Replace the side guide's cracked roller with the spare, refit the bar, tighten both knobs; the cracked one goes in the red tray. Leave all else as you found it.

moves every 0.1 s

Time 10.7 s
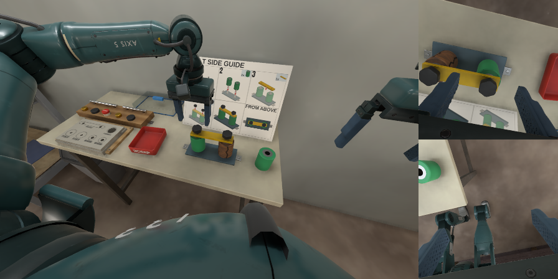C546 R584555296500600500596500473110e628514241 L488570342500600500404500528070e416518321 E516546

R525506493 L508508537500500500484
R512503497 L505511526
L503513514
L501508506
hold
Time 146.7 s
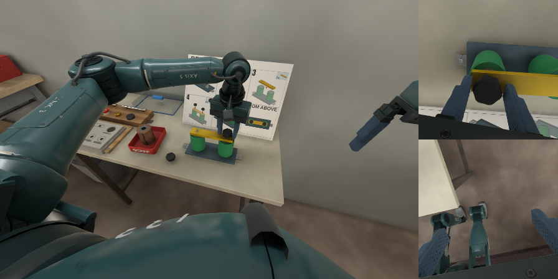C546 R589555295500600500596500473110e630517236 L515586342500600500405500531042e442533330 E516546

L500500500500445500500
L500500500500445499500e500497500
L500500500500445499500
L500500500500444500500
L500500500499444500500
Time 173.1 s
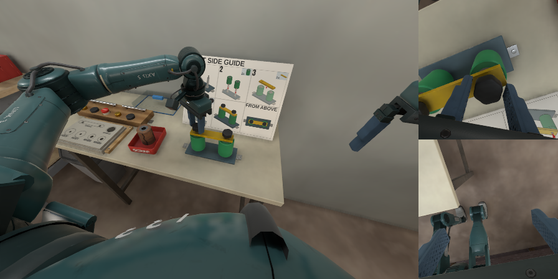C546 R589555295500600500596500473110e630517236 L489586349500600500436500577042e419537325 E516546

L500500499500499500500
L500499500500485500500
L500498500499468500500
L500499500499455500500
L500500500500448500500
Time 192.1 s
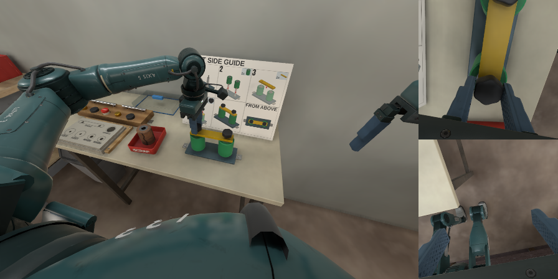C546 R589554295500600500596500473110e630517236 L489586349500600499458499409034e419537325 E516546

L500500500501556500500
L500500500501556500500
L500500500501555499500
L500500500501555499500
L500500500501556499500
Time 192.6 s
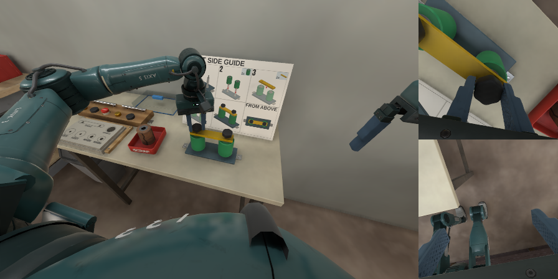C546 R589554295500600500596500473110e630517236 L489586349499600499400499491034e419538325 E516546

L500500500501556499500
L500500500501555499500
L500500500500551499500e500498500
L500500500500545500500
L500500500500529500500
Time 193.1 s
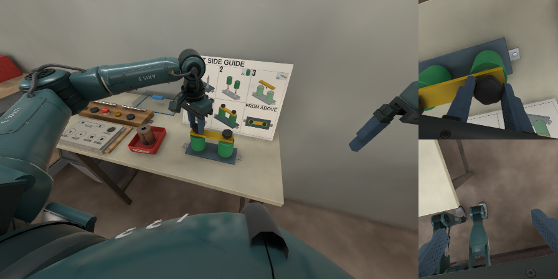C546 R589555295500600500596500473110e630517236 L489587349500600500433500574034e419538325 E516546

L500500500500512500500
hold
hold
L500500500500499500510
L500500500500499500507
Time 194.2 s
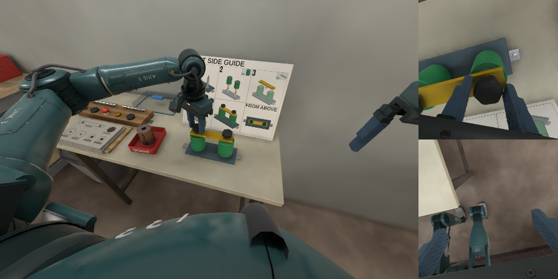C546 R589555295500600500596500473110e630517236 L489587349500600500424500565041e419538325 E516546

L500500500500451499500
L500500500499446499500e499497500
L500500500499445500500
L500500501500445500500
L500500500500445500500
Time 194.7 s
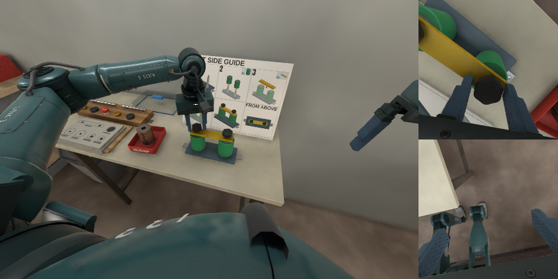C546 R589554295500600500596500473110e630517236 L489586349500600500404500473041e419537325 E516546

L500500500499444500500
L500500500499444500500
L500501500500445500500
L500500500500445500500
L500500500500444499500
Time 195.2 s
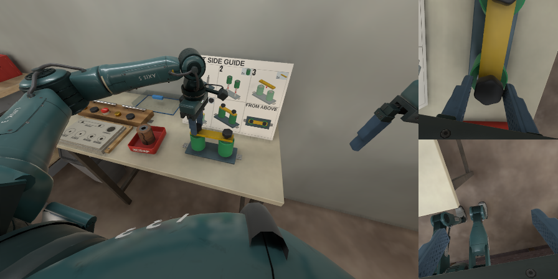C546 R589554295500600500596500473110e630517236 L489586349500600500475500403041e419538325 E516546

L500500500500444500500
L500500500500445500500e500498500
L501500500500445500500
L500500500500444500500
L500500500500445500500
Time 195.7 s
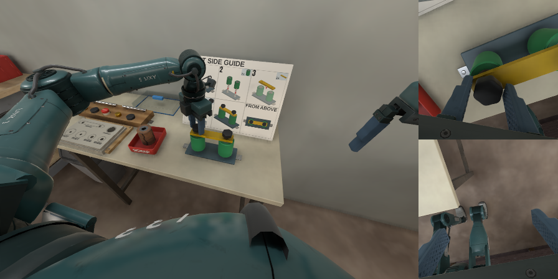C546 R589555295500600500596500473110e630517236 L489587349500600500571500430041e419538325 E516546

L500500500500445500500
L500500500499445499500e499497500
L500500500499444499500
L500499500500444500500
L500500499500445500500
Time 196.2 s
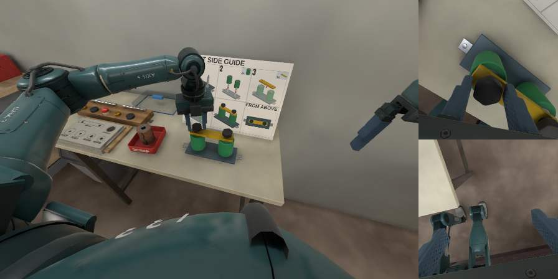C546 R589554295500600500596500473110e630517236 L489586349500600500596500527041e419537325 E516546

L500500500499445500500
L500500500499444500500
L500500500500445500500
L500500500500453500500
L500500500499463500500
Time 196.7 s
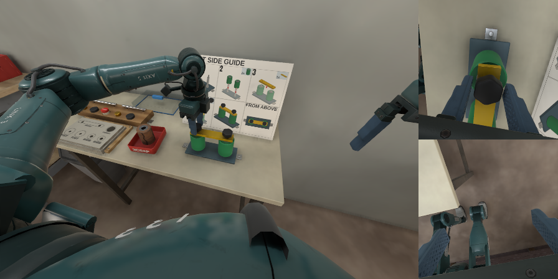C546 R589554295500600500596500473110e630517236 L489586349500600500530500595041e419538325 E516546

L500500500499478500500
L500500500500492500500
hold
L500500500500500500460
hold
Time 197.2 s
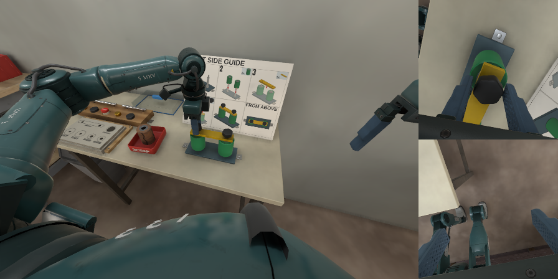C546 R589554295500600500596500473110e630517236 L489586349500600500511500599040e419538325 E516546

hold
hold
L500500500500501500500
L500500500500511500500
L500500500500525500500
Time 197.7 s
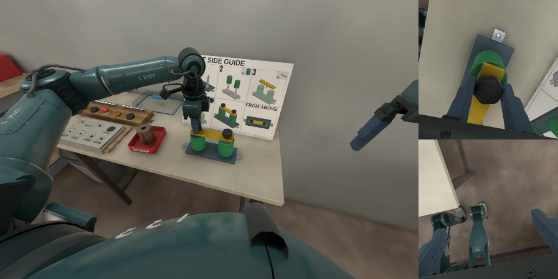C546 R589554295500600500596500473110e630517236 L489586349500600500517500598034e419538325 E516546

L500500500501539500500
L500500500501549500500e500497500
L500500500501554500500
L500500500501555500500
L500500501501555500500
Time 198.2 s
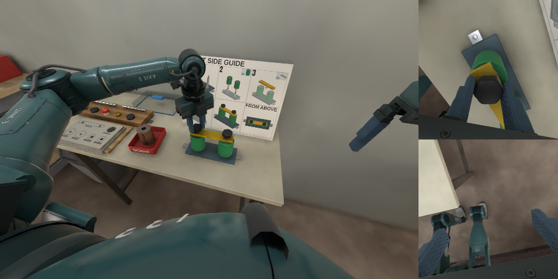C546 R589555295500600500596500473110e630517236 L489587349500600499588501548034e419538325 E516546

L500500501501556500500
L500500501501556499500
L500500500501555499500
L500500500501555499500
L500500500500556500500e499496500
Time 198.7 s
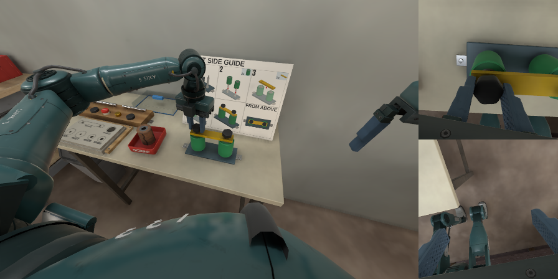C546 R589555295500600500596500473110e630517236 L489587349500600500586500449034e419538325 E516546

L500500500500556500500
L500500500500555500500
L500500500500555500500
L500500500500556500500
L500500500501556500500
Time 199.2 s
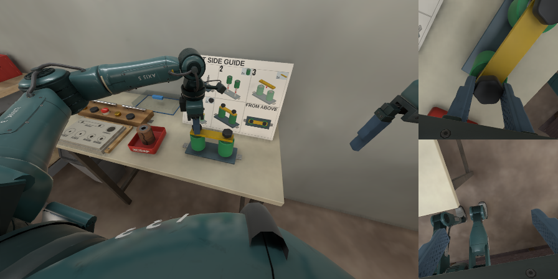C546 R589554295500600500596500473110e630517236 L489586349500600500499500400034e419537325 E516546

L500500500501555500500
L500500500501555500500
L500500500501556500500
L500500500501556500500e500498500
L500500500501556499500
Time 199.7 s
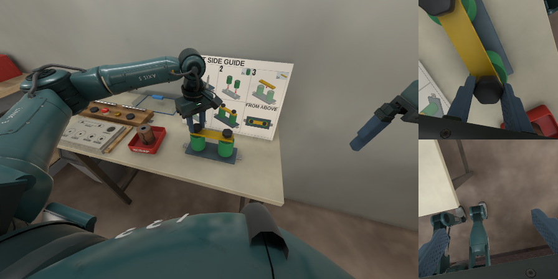C546 R589554295500600500596500473110e630517236 L489587349499600499419499442034e419538325 E516546

L500500500501556499500
L500500500501555499500
L500500500500549500500
L500501500500540501500
L500501499500525501500
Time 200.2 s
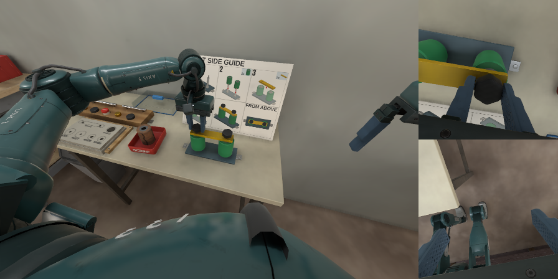C546 R589555295500600500596500473110e630517236 L489587349500600500407500537035e419538325 E516546

L500501500500511500500
hold
L500501500500503500500
hold
L500501500500502500514
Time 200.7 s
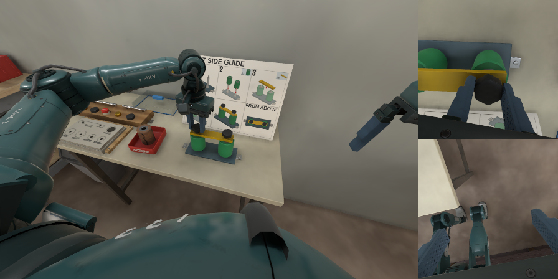C546 R589555295500600500596500473110e630517236 L489587349500600500410500545034e419538325 E516546

hold
L500500500
hold
L500499500
L500491500
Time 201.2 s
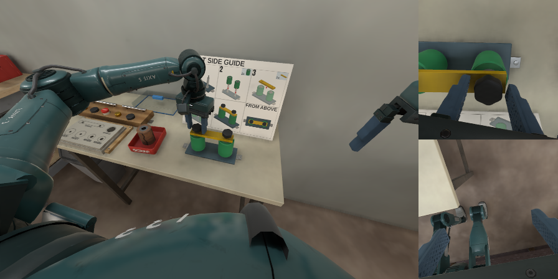C546 R589555295500600500596500473110e630517236 L489587349500600500411500546048e419538325 E516546

L499480500500500500505
L492469497e493484497
L482463492500500500512e485481493
L469469486
L457482482500500500513
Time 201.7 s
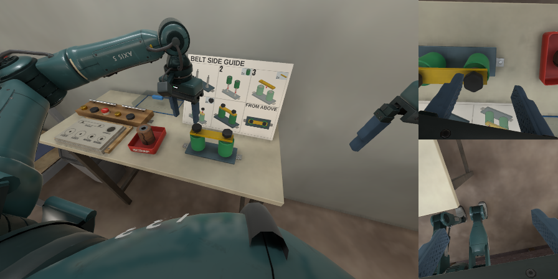C546 R589554295500600500596500473110e630517236 L479571345500600501411500546069e412531322 E516546

L452493480
L452498479499500501507
L460500482
L471501488
L484501494
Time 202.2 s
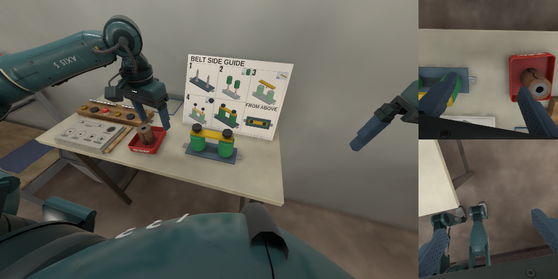C546 R589554295500600500596500473110e630517236 L458570336500600500411500546080e393532308 E516546

hold
L500501499500500500500
hold
L500500500
hold
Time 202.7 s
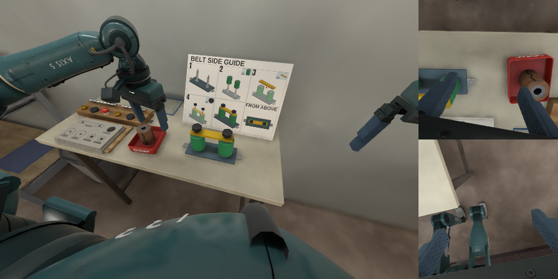C546 R589554295500600500596500473110e630517236 L458570336500600500411500546080e391533307 E516546

hold
hold
hold
hold
hold
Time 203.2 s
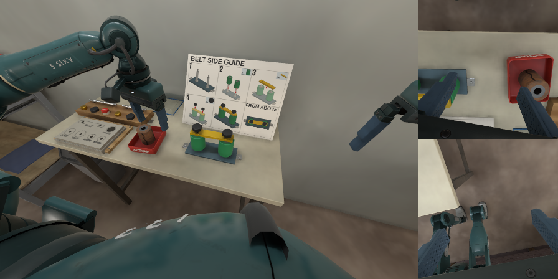C546 R589554295500600500596500473110e630517236 L458570336500600500411500546080e391532307 E516546

done
